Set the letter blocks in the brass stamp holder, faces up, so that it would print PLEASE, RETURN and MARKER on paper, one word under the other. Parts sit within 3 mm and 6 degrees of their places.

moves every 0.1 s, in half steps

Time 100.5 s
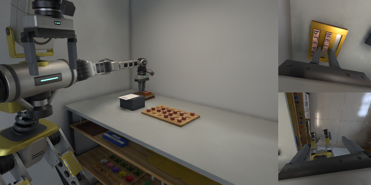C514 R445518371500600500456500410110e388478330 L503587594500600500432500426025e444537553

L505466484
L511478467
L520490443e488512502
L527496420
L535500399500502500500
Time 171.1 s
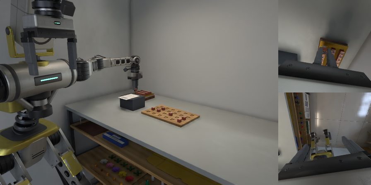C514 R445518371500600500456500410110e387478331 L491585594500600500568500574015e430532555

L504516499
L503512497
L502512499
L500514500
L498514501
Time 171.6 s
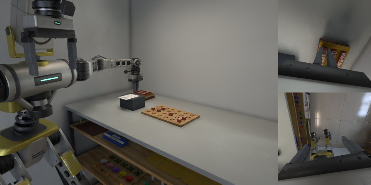C514 R445518371500600500456500410110e387478331 L492588593499600501568500574015e431533555

L498512501
L501508502
hold
L500500500
hold
L500500500500500500510
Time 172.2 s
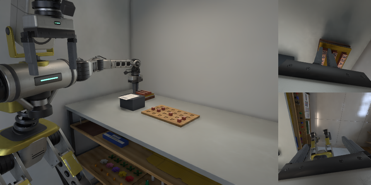C514 R445518371500600500456500410110e387478331 L491590593499600501568500574015e430533555

hold
hold
hold
L500498500
L500482500
L501464497
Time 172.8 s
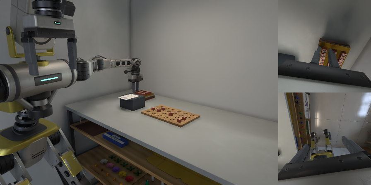C514 R445518371500600500456500410110e387478331 L492587593499600501568500574025e430532555

L510446484
L523438467e506494498
L537438451
L544442440497500499500
L538454448
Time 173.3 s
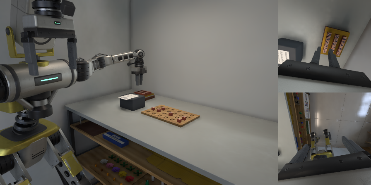C514 R445518371500600500456500410110e387478331 L499571582500600500568500574025e433530555

L526468464
L513484481
hold
hold
hold
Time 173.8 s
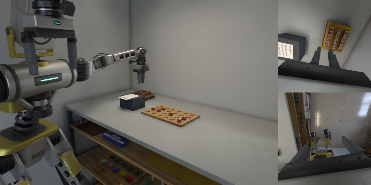C514 R445518371500600500456500410110e387478331 L502568579500600500567500574025e436529554

hold
hold
hold
hold
hold
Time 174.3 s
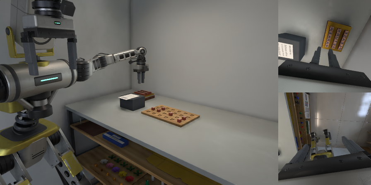C514 R445518371500600500456500410110e387478331 L502568579500600500568500574025e436529554

done
